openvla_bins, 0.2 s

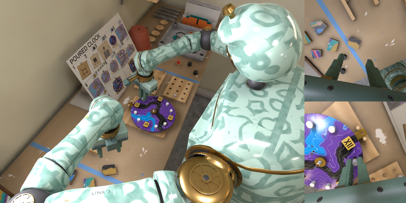R -40 -20 1079, -8 65 75, -73 -55 41, 11. L -141 163 789, -10 65 75, 92 -24 32, 50. Base. Camera 867, 9 -66 -75

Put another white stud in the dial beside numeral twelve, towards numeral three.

127 130 130 128 128 128 17 128 128 128 128 128 128 116 128 128 128
